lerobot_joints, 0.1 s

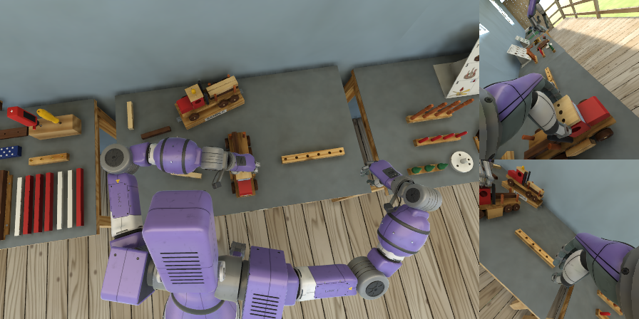R joints 52 78 7 80 95 -90 -36, 445 -520 237, 0 0 -100, 88 48 0, 15, tips 15 32 125, 24 62 126, 6 61 125, -10 41 66. L joints 119 26 -88 113 83 -56 15, 420 -83 170, 1 1 -100, -28 96 1, 55, tips 15 -7 125, 23 -77 125, 6 -77 125, -10 -43 56. Torso joints 429. Base. Camera 207 -100 1181, 24 4 -97, 15 -99 0
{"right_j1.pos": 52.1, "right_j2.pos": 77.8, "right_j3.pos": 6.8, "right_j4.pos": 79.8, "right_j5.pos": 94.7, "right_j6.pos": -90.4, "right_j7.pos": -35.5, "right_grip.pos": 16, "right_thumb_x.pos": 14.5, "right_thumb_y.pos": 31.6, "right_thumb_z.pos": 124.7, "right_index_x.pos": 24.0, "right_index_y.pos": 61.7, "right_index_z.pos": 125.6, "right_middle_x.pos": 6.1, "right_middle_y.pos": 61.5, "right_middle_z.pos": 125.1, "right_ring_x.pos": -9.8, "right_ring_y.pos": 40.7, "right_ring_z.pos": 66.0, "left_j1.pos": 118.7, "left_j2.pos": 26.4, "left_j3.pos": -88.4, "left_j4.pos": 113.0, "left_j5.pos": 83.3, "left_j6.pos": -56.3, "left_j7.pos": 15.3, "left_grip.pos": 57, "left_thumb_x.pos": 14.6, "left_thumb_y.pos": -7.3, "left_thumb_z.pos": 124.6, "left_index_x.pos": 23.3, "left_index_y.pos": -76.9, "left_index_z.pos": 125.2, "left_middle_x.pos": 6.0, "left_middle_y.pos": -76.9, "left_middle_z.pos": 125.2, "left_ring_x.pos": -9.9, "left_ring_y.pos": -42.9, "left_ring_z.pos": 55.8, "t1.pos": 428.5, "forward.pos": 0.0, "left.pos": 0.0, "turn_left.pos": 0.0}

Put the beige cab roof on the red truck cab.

{"right_j1.pos": 52.1, "right_j2.pos": 77.8, "right_j3.pos": 6.7, "right_j4.pos": 79.8, "right_j5.pos": 94.7, "right_j6.pos": -90.4, "right_j7.pos": -35.5, "right_grip.pos": 16, "right_thumb_x.pos": 14.6, "right_thumb_y.pos": 31.6, "right_thumb_z.pos": 124.7, "right_index_x.pos": 24.0, "right_index_y.pos": 61.7, "right_index_z.pos": 125.6, "right_middle_x.pos": 6.1, "right_middle_y.pos": 61.6, "right_middle_z.pos": 125.2, "right_ring_x.pos": -9.8, "right_ring_y.pos": 40.7, "right_ring_z.pos": 66.1, "left_j1.pos": 118.2, "left_j2.pos": 26.4, "left_j3.pos": -88.8, "left_j4.pos": 113.4, "left_j5.pos": 81.9, "left_j6.pos": -55.8, "left_j7.pos": 16.0, "left_grip.pos": 42, "left_thumb_x.pos": 16.2, "left_thumb_y.pos": -28.7, "left_thumb_z.pos": 122.6, "left_index_x.pos": 22.4, "left_index_y.pos": -65.8, "left_index_z.pos": 123.4, "left_middle_x.pos": 5.6, "left_middle_y.pos": -65.8, "left_middle_z.pos": 122.0, "left_ring_x.pos": -9.9, "left_ring_y.pos": -42.9, "left_ring_z.pos": 55.7, "t1.pos": 428.5, "forward.pos": -0.2, "left.pos": 0.1, "turn_left.pos": 0.0}
